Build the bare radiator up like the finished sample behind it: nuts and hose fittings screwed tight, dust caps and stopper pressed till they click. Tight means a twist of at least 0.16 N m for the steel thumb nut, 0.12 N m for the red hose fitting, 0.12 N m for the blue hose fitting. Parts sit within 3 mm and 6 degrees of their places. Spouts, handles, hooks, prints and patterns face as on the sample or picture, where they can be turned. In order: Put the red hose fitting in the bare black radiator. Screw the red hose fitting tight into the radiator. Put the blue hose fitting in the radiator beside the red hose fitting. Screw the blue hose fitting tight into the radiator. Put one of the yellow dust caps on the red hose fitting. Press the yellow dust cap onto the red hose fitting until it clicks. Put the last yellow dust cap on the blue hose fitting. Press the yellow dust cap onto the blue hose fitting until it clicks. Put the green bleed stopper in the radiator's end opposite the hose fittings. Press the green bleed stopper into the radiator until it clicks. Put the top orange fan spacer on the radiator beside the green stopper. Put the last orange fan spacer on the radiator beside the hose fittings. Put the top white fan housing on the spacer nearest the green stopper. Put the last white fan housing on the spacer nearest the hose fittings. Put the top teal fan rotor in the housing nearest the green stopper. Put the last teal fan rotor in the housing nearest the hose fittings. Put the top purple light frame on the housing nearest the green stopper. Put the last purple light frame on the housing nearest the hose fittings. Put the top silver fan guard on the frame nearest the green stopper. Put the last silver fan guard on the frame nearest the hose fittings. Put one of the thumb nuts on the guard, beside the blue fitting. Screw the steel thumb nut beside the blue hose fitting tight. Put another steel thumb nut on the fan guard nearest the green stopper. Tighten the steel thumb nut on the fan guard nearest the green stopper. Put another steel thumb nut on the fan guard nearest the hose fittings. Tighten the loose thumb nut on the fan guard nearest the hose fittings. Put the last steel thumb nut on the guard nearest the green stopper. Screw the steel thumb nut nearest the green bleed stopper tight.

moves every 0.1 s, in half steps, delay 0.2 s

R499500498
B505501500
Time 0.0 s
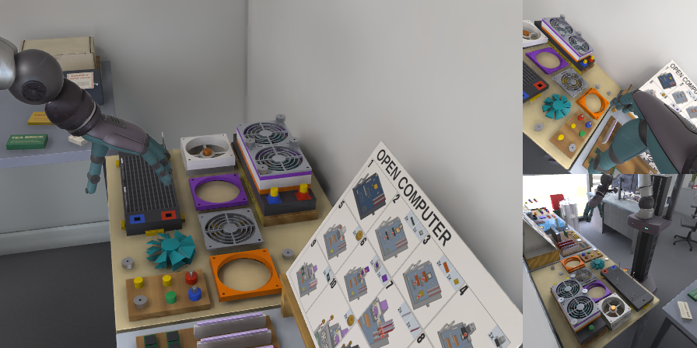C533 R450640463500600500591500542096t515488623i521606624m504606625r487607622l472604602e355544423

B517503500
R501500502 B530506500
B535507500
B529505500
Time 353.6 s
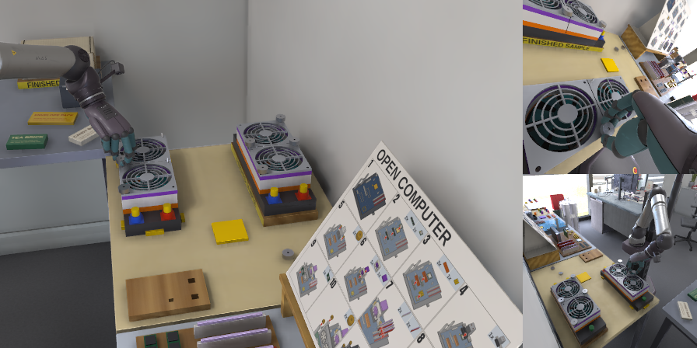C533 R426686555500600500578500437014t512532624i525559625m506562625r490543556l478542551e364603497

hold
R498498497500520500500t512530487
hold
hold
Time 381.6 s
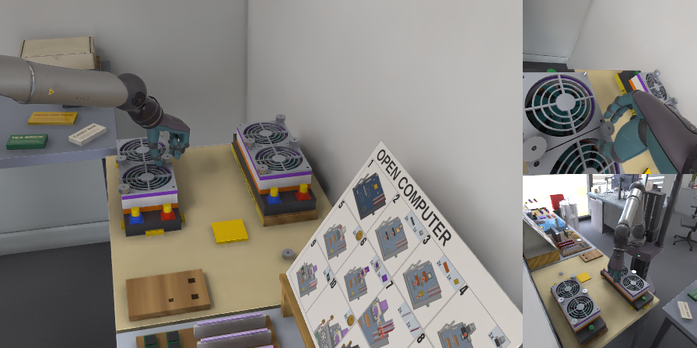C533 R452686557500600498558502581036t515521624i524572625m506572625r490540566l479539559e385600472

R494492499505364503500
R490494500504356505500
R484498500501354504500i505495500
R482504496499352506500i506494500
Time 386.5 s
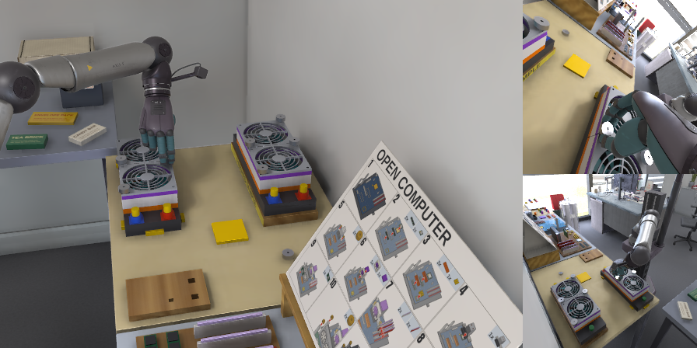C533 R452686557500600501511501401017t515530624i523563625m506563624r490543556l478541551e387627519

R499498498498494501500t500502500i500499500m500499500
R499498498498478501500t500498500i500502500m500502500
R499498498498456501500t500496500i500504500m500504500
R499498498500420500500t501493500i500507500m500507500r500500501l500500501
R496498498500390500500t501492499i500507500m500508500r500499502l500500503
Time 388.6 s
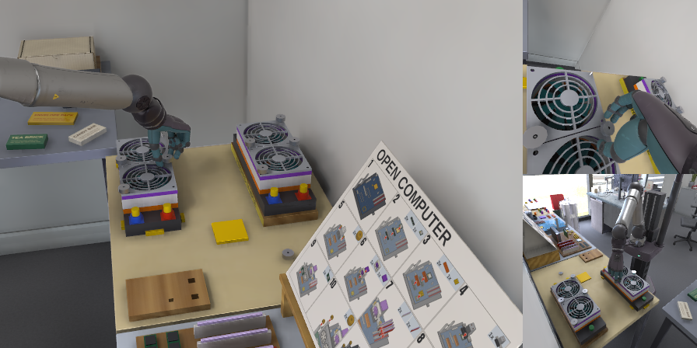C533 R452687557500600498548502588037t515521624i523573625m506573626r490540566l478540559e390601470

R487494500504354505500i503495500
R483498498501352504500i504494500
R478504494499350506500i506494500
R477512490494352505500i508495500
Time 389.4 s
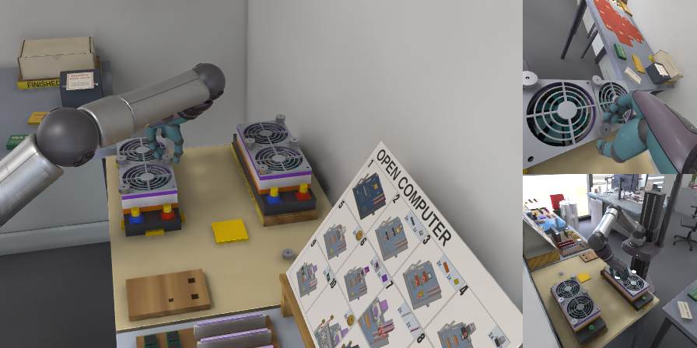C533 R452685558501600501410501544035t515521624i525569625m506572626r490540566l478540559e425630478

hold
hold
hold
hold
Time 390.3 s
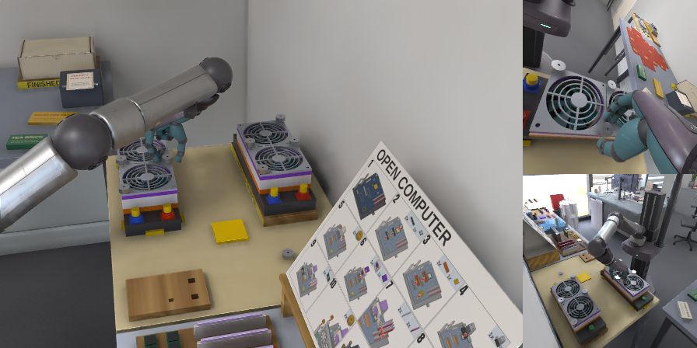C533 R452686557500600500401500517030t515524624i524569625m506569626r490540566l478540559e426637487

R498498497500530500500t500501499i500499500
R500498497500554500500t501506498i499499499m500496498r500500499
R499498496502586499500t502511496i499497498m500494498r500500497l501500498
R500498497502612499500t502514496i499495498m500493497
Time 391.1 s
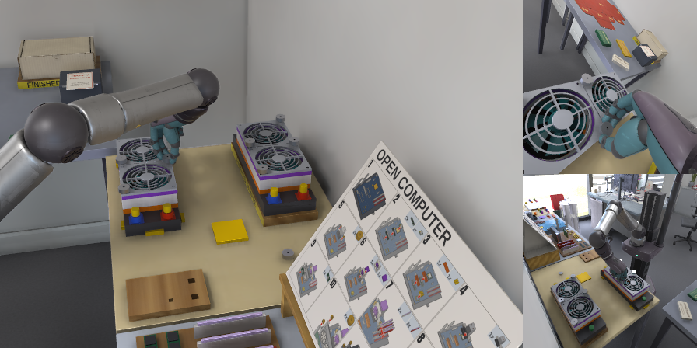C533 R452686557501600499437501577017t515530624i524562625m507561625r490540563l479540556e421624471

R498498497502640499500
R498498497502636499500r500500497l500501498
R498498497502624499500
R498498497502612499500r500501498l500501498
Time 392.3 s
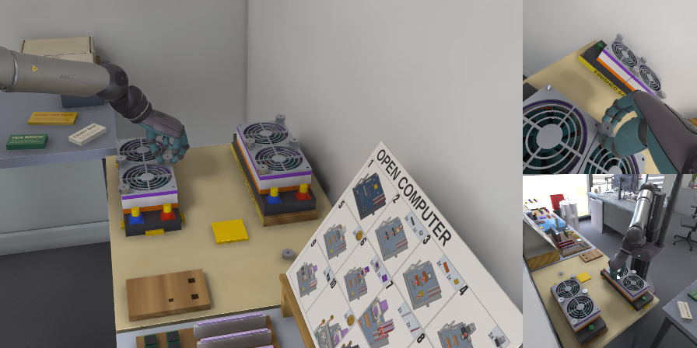C533 R452686557498600500595502531017t515530624i524563626m506561626r490542557l478542551e374600483

R499496498498640497500
R497496500498642497500
R497496500499642498500
R497496500497638500500
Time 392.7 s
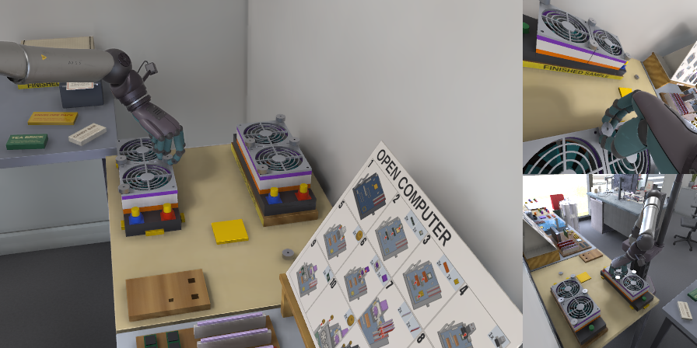C533 R452686557499600501587501450017t515529625i524562625m506560625r490542556l478542551e373606500

R497496500498620501500
R497496500498596501500
R497496500498560501500
hold
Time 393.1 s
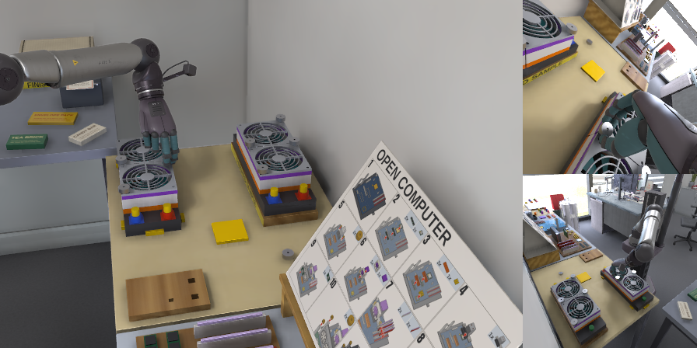C533 R452686557500600501530501405017t514529624i524562625m506561626r490542556l478542551e381621516

hold
hold
hold
R499498498t502509498i499496499m500496499
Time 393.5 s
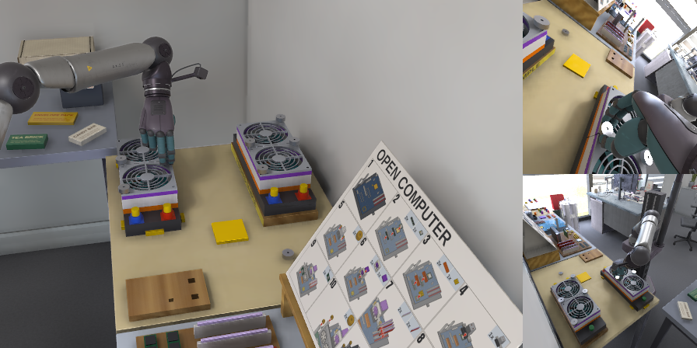C533 R452686557500600500511500401017t514530624i524562625m506561626r490542556l478542551e386627520

R499498498502496499500t501503499i500498499m500499499
R499498498502480499500t500499500i500501500m500501500
R499498498500456500500t500497500i500503500m500503500
R499498498500422500500t500495500i500505500m500505500
R499498498500390500500t500491500i500510500m500512499r500500503l501498502e442418436
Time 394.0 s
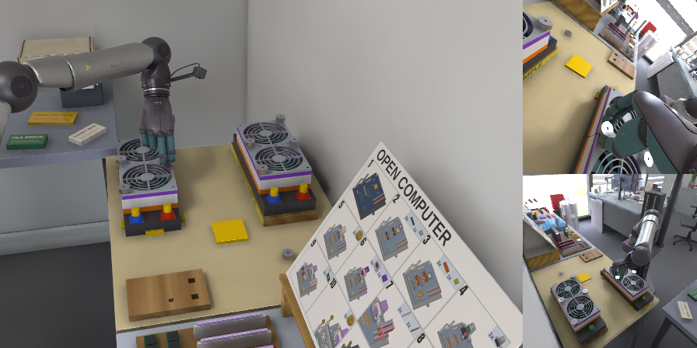C533 R452686557500600500517500401019t515529625i524564625m506562626r490542556l478542551e385626520

R500498497500370500500t500494500i500507500m500509499r500499504l500499503
R498498497500360500500m500505500r500500505l501498506
R496498498500358497500r500500504
R496498498502356499500r500500503l500500503
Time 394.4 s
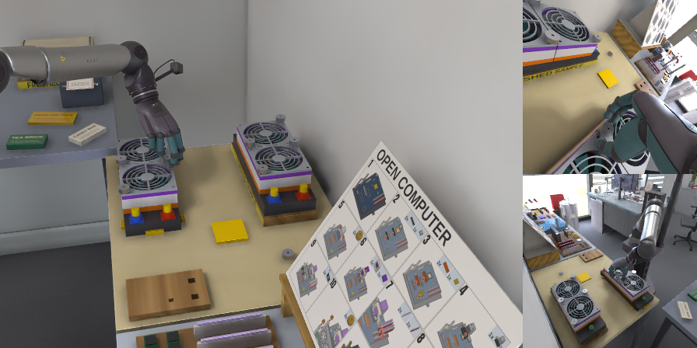C533 R452686557499600500562501421036t515521625i524572625m506572625r490542559l479540553e377615511

R496498498502358499500l500500502
R498498497502362499500r500500502l500500502
R498496497502374499500
R498496497502386499500
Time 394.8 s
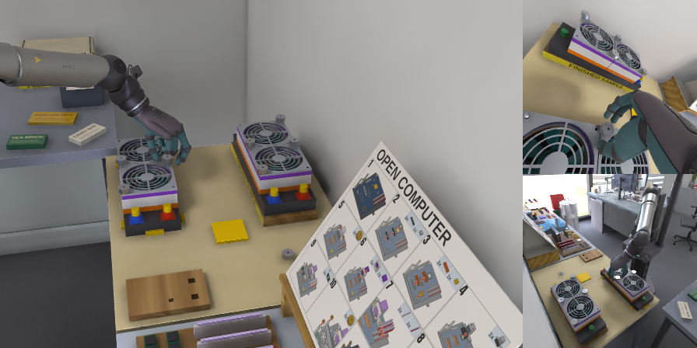C533 R452686557498600500600502500037t515521624i524573625m506573626r490542563l478540558e373603493

R500496497503396498500m501500500r500499501
R503496498503400498500
R503496498503402498500
R503496498503400500500r500499501
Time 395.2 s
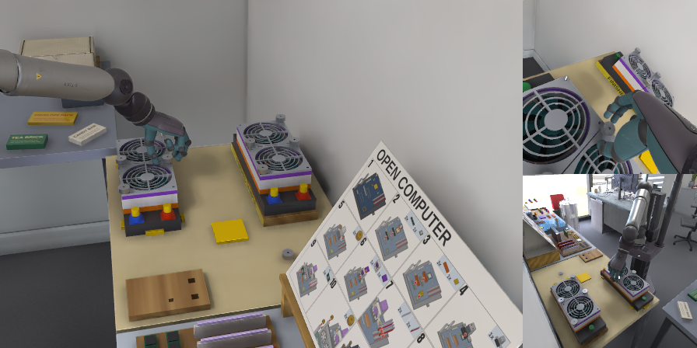C533 R452686557499600499580502561037t515521624i524573625m506573626r490541565l479540559e377599479

R500496497503390500500
R500494497504380502500
R499494498504370502500i500498500
R494494499504362505500
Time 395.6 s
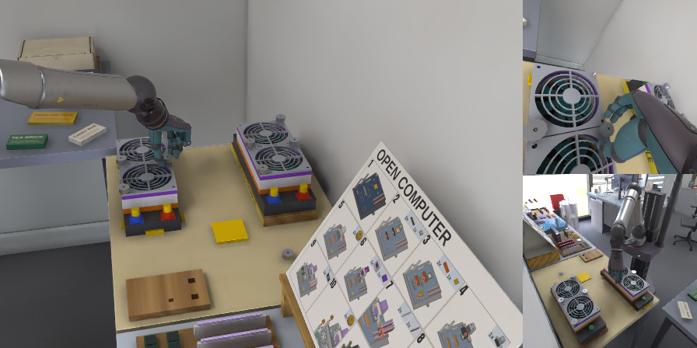C533 R452687557501600498533502594038t515521624i523575626m507573626r490540566l479540559e390601470

R487494500502356506500i503494500
R483498498499352506500i505493499
R478504494499350506500i507493499
R479512489497352505500i508495499
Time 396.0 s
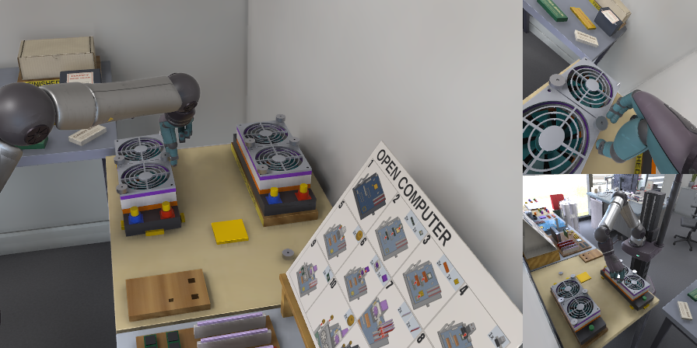C533 R455685558503600500461501592038t515521624i518575626m506572626r490540566l479540559e410613466

R478518484494368505500
R497506492497396502500i502503501
R499504496497434502500i499503501
R500502497497466502500i498503501
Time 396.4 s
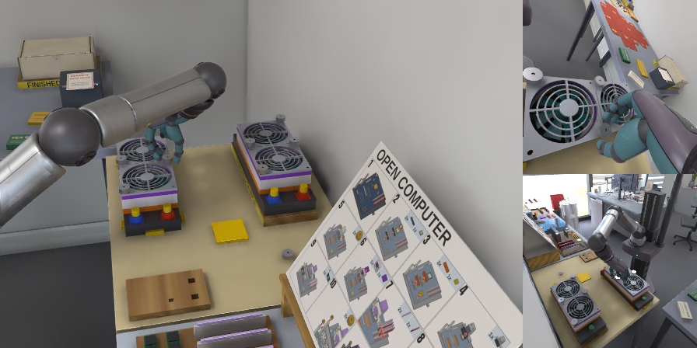C533 R452685558501600502408501538035t515521625i525569624m507572626r490540566l479540559e424629478

R499500496
hold
hold
hold
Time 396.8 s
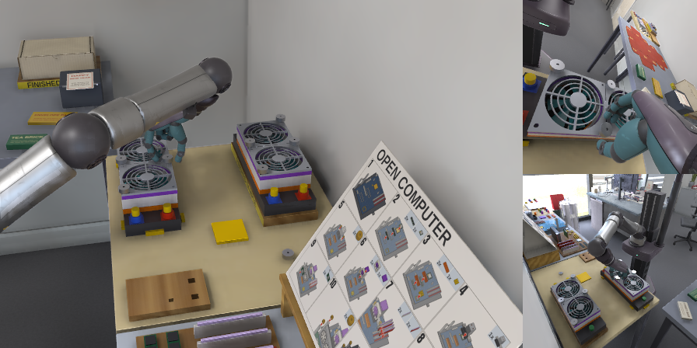C533 R452686557500600501402500518036t515521625i523572626m507572626r490540566l479540559e426636487

Rt500512500i500489500m500489500
Rt500513500i500487500m500487500
R498498497500504500500t500513500i500487500m500487500
R498498497500512500500t501503499i500499499m499499499
R500498497500532500500t501510496i499497498m499498497r500500498l500500499
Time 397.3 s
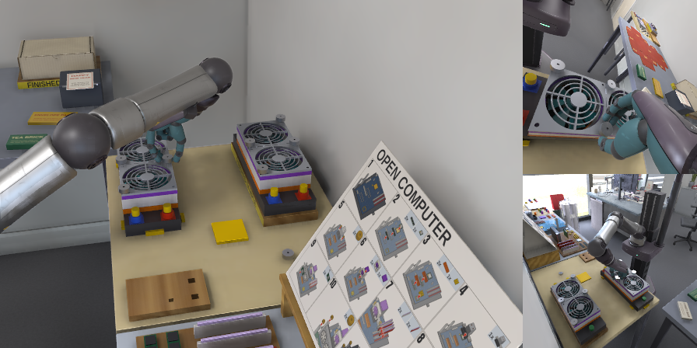C533 R452686557500600500402500518021t515528625i524564626m507564626r490540566l479540559e426637487

R500500497500554500500t502518493i499494496m499495495r500500497l500500497
R499498498500586500500t502520493i498492497m500493496l501500497
R498496497500612500500i498490497m500492497r500500497
R496496498500630500500t503518494r500500497l501501498
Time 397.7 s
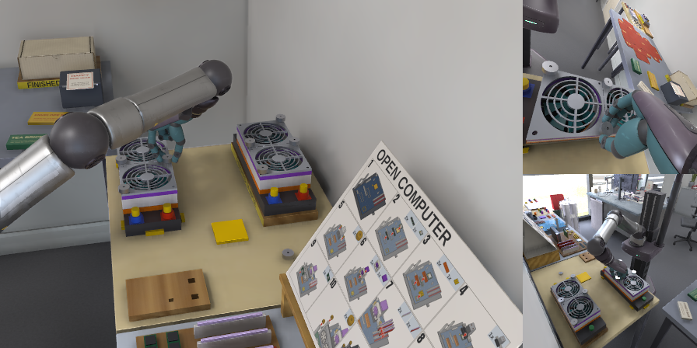C533 R452686557500600500405500532017t514530624i524563625m506562624r490540564l478540558e426634483

R496496498500638500500m500493498l500500498
R499496498502640499500r500500497l500500498
R499496498502640499500t504519494l500500498
R499496498502638499500r500501497l500501498
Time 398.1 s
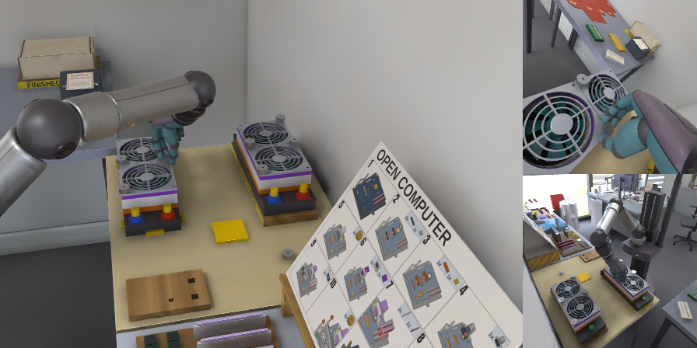C533 R452686557500600498445501584016t514531624i524562625m506561624r490540561l479540555e417619468

R498498497502634499500
R498498497503624498500
R497496500503612498500r499501498l500501498
R497496500500602497500
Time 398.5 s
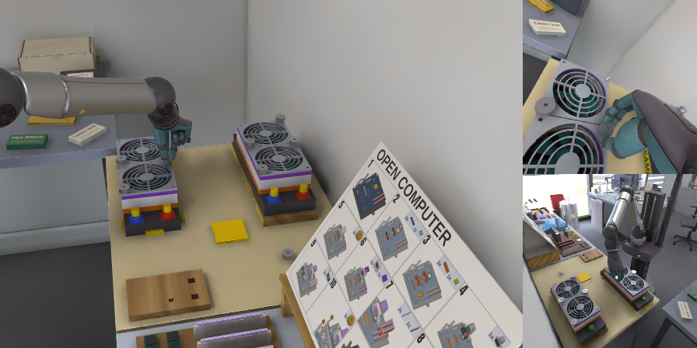C533 R452686557499600498520502598016t513531624i524562625m506561624r490541558l479541553e397604467

R497496500500598497500
R497496500499596498500r500502499
R497496500500598497500
R498496501499608498500
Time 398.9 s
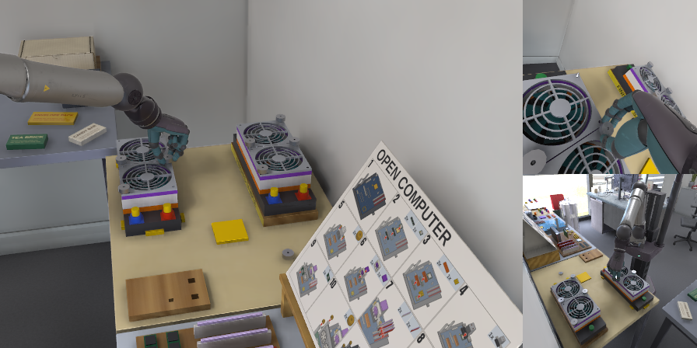C533 R452686557498600500573501568016t514531624i524562625m506562624r490541556l478542551e381599476

R498496501498618497500
R500496500498628497500
R500494500498634497500
R500496500498638497500
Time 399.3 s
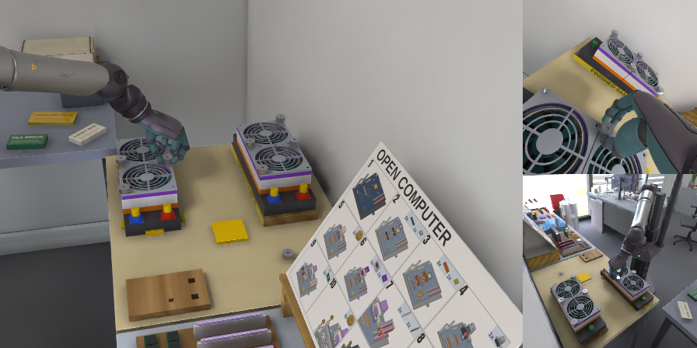C533 R452686557498600501599502516016t514531624i524562625m506562624r490543556l478542551e373600487

R500496500496640498500
R499496498497642500500
R497496500497638500500t506519494i498490497
R497496500497622500500
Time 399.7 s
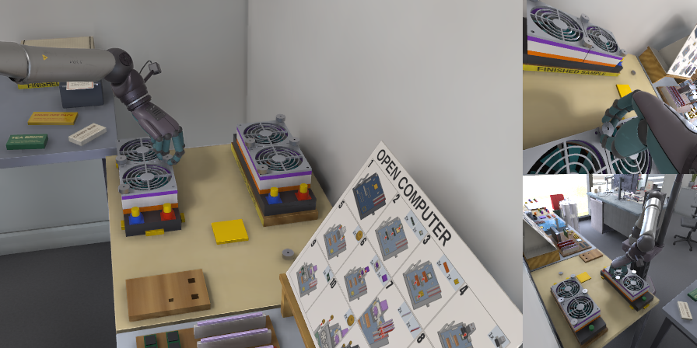C533 R452686557500600502582501443016t513531624i524562625m506562624r490543556l478542551e373609504

R497496500497598500500
R497496500498564501500
hold
hold
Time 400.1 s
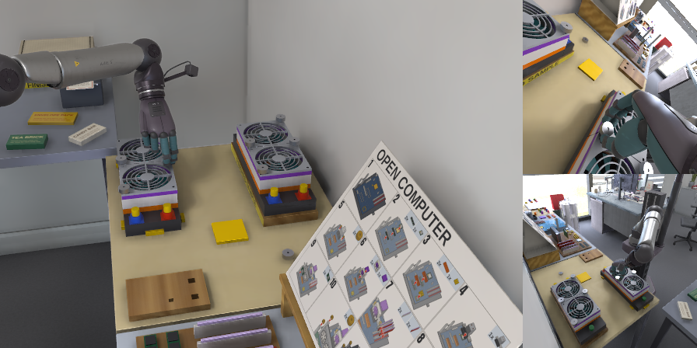C533 R452686557501600501526501403016t513531624i524561625m506562625r490543556l478542551e382624518

hold
hold
hold
hold
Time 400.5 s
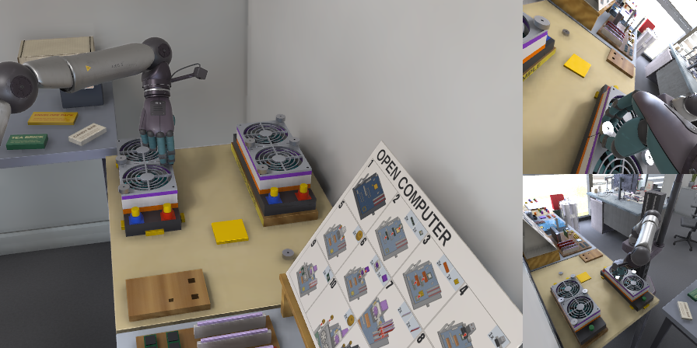C533 R452686557501600500511500401016t513531624i524562625m506562625r490543556l478542551e385627520

hold
R497494500
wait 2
Rt505515496i498491497m500494498
R498496497500496500500t502506499i499496499m500498499
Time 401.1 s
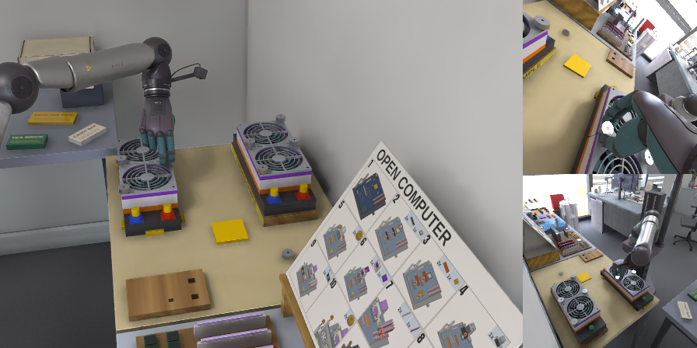C533 R452686557500600500512500401016t514531624i524562626m506562625r490543556l478542551e385627520

R498496497500480500500t500499500i500501500m500501500
R499496496500458500500t500497500i500503500m500503500e476466479
R499496496500422500500t500495500i500504500m500504500
R499496496500392500500t500490500i499509500m500509500r500499502l500499501
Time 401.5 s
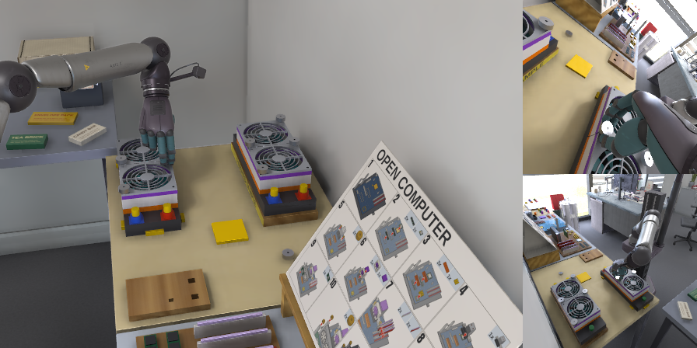C533 R452686557500600500517500401019t514530624i524564626m506564625r490543556l478542551e385627520

R498498497500370500500r500498506l500498505
R498498497500362500500t501496500i500505499m500505500r500498505l500498504
R498500497500358500500i500501499m500501500r500497504l501499506
R498500497500358497500r500499505
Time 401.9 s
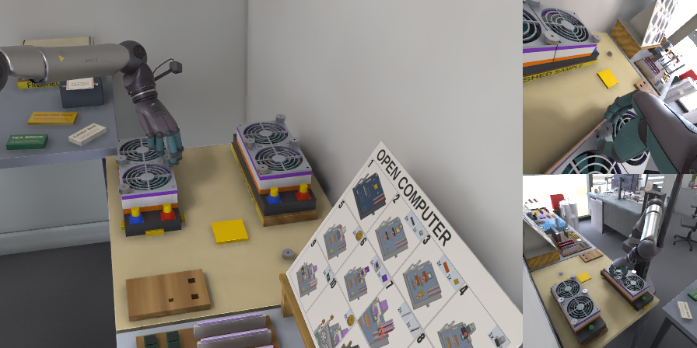C533 R452686557500600501561501421035t514522624i523572626m506572625r490542558l478541552e376615511

R498500497500360497500l501500504
R496498498502364499500r500501503l500500502
R498498497502374499500i500499500r500500502
R498496497502386499500r500500501
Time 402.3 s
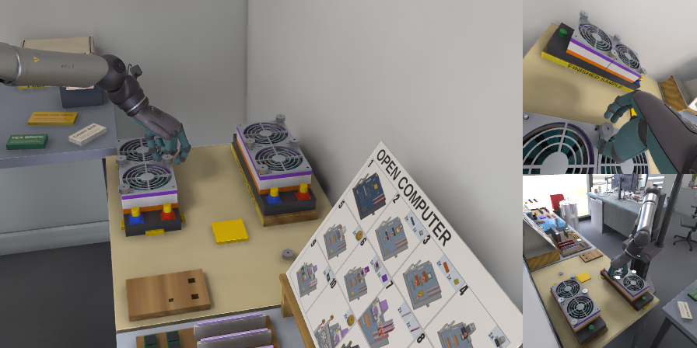C533 R452686557499600500600501498036t515521624i523573625m506573625r490540565l479539559e372603493

R500496497502396499500
R502496496502402499500
R502498496503404500500
R502498496503402500500
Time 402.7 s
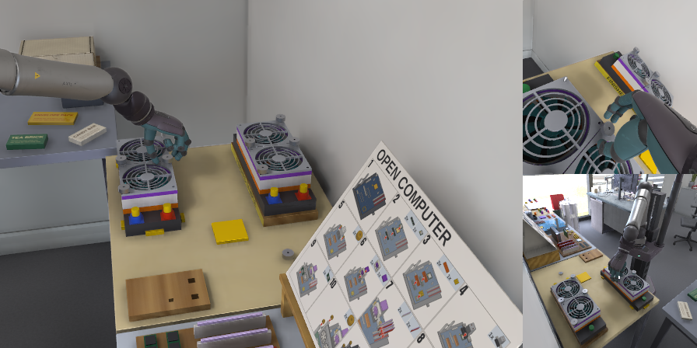C533 R451686557499600499581502559036t515521624i523572625m506573625r490540566l478539559e376599480

R502496496503392500500
R502494499506382501500
R502496499504370502500e635564455
R502496499504364502500
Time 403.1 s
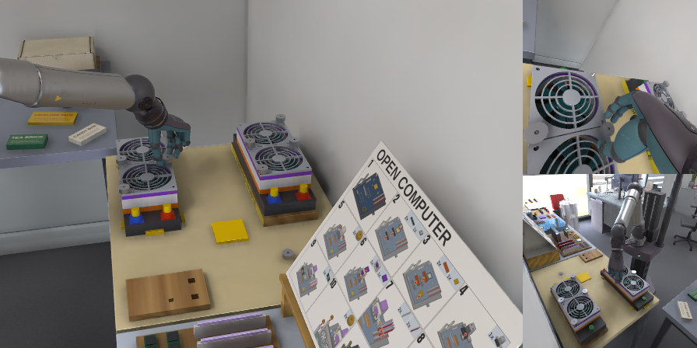C533 R452686557500600498536502593036t515521624i523572625m506573625r490540566l478539559e388601471

R502496496504360502500
R501496494502362503500
R502498493502378503500
R501500494500400503500
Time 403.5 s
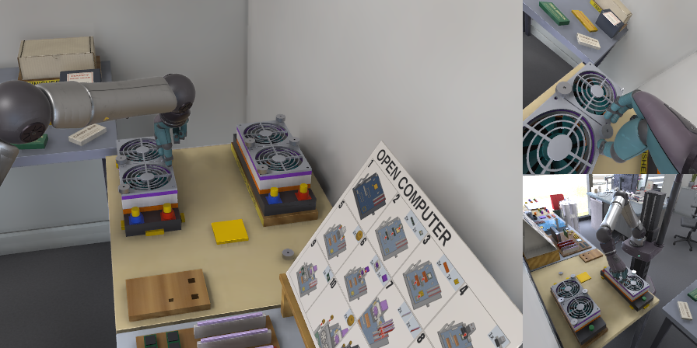C533 R452686558501600499471502596036t515521624i523572625m506573625r490540566l478539559e409612466

R501502494500436503500
hold
R499500496498488501500
R499498498
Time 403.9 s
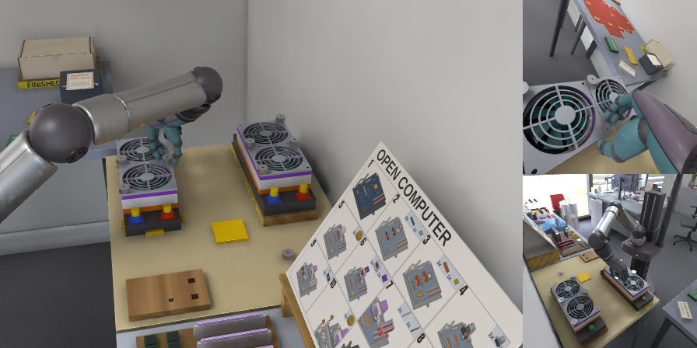C533 R452686557500600500422500562036t515521624i523572625m506573625r490540566l478539559e422625474

hold
hold
Rt500511500i500490500m500489500
Rt500512500i500489500m500488500
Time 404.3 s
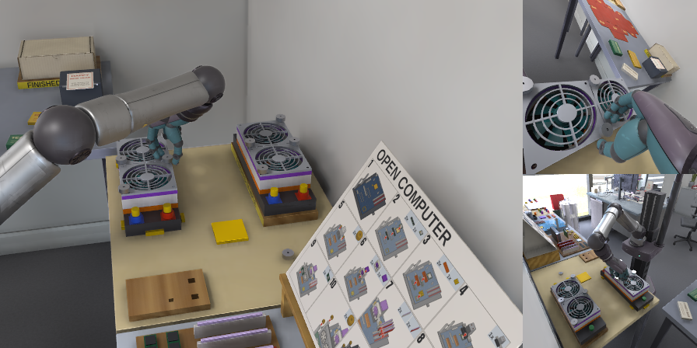C533 R452686557500600499418500558036t515521624i523572625m506573625r490540566l478539559e423627475

Rt500512500i500489500m500487500
Rt500502499i500500499m500500499
Rt501513495i499497498m500497497r500501498l501500499
Rt503524490i498492496m499491494r500500497l501500497
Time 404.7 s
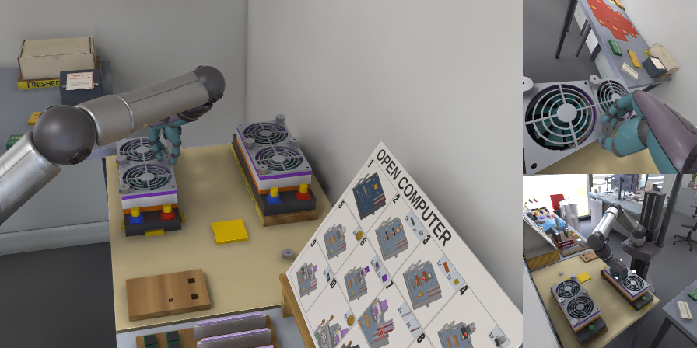C533 R452686557500600499418500558018t515529625i524562626m506562626r490540566l478539559e423627475

Rt503529488i498488496m499488494
Rt503527489r500500497
R497496500500510500500t503527489i499487496m500487495r500500497l500500498
R497496500502532499500l501500498
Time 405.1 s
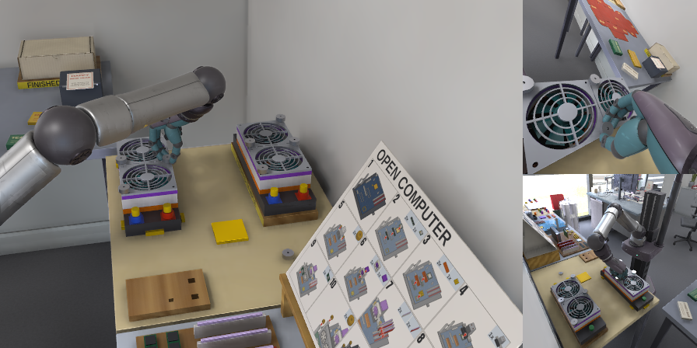C533 R452686557500600499418500558015t515532623i523562624m505562624r490540563l479539557e423627475

R497496500502562499500i498487496m500488495r500500497l501501498
R496496498502594499500l500501498
R496496498502616499500
R497496500502628499500t505528488r500501498l500500498
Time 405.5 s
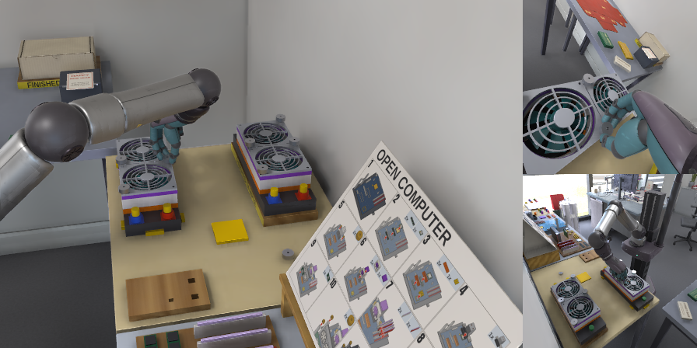C533 R452686557500600499432501573015t514531624i524561624m506561624r490540560l479540554e421624472

R497498500502632499500
R499498498502634499500
R499498498502630499500r499501498l500501499
R499498498503618498500
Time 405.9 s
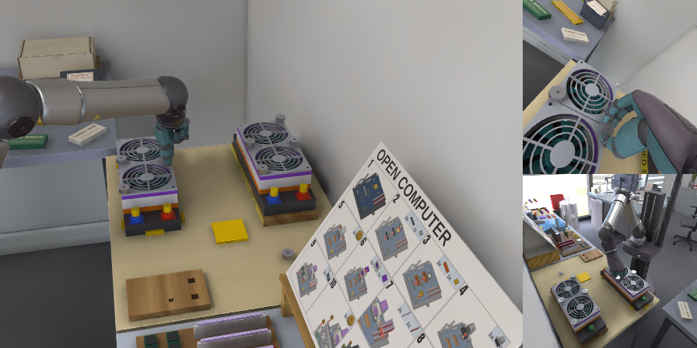C533 R452686557500600499495501600015t512531624i524561624m505561624r491541558l479540552e406609465

R499496498503608498500
R499496498502602499500t510528489r500502499l500501499
R500496497502600499500
R500496497500600497500
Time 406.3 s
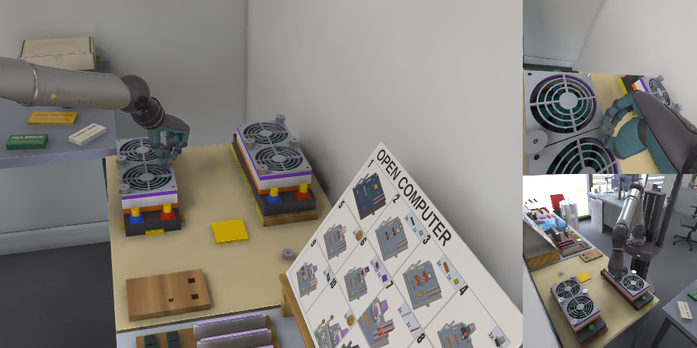C533 R451686557499600499558501582014t510532623i524561624m505563624r490542556l478541551e387600471

R500496497500606497500t512527488m500486494
R500496497499612498500
R500496497499620498500t514527489
R499496498498626497500i497487495
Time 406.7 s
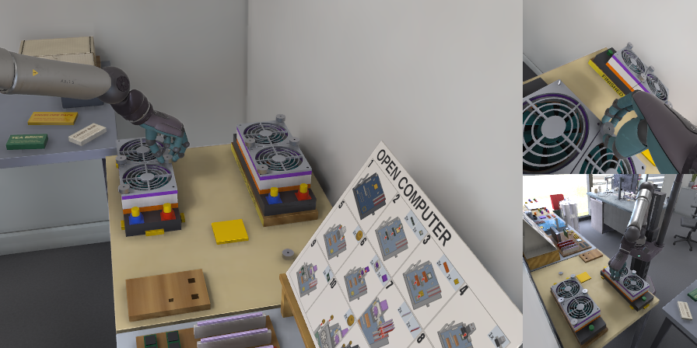C533 R452686557499600500589501545014t509533623i524561625m506563625r490543556l478542551e375599481

R499494498498618497500
R498494501498602497500t516527489i497485494m499489495
R498494501499570498500
R498494501499540498500t518527489
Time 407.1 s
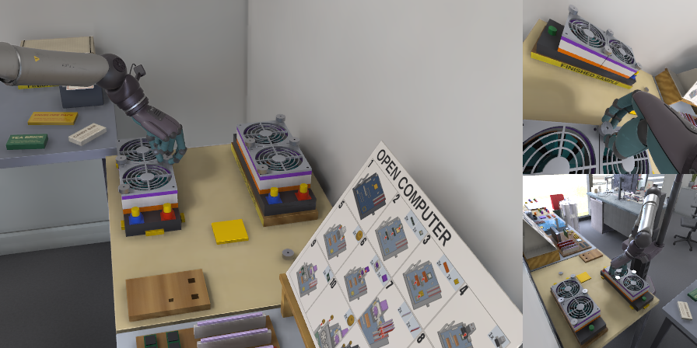C533 R452686557500600501596501473012t508534623i524562625m506560624r490543556l478542551e371604495

hold
Rt520526488i496484493m500491496
hold
hold
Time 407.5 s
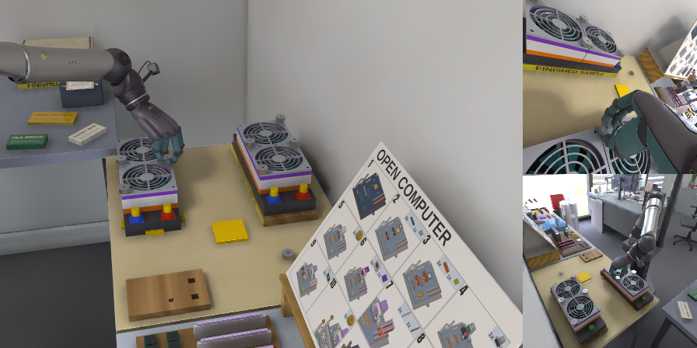C533 R452686557500600500587500451012t508534622i525562625m505560624r490543556l478542551e372608502

Rt514518494i497489496m500494497
Rt504504499i499497499m500498499
Rt500498500i500501500m500501500
Rt500496500i500503500m500503500
Rt502492500i500507500m500506500r500499501l500500501
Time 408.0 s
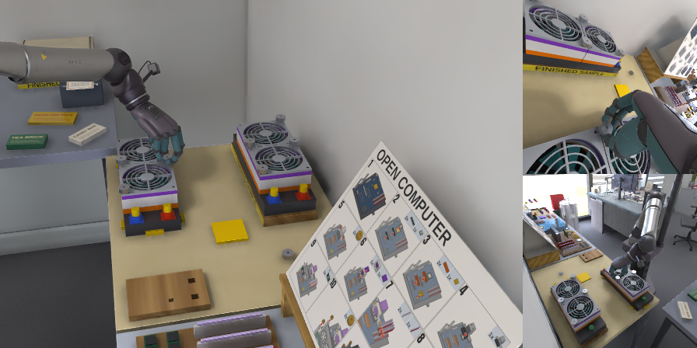C533 R452686557501600500587499451013t508534622i525563625m505560624r490543556l478542551e372608503

Rt506488501i500511500m501512500r500498504l500498504
Rt507490502i499507501m501512501l500499503
Rt505495501i499502500m501506501r500498506l500499504
R500496497t503499501i499499500m500500501r500500504
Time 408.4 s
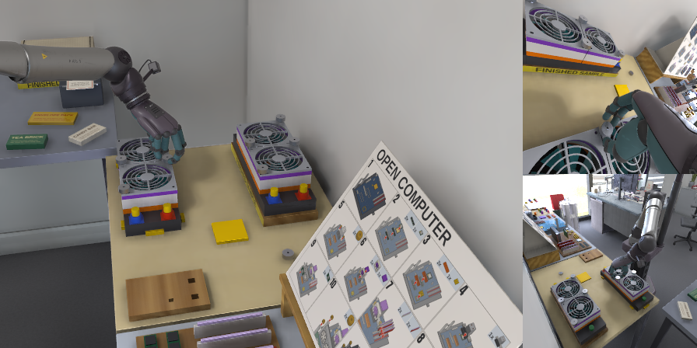C533 R452686557501600500587499451028t509526623i525570625m505567624r490542557l478542552e372608503

R500484497r500500504l501498504
R502470496500498500500r500500503
R507456489500486500500l501499503
R518454481500474500500r500500502
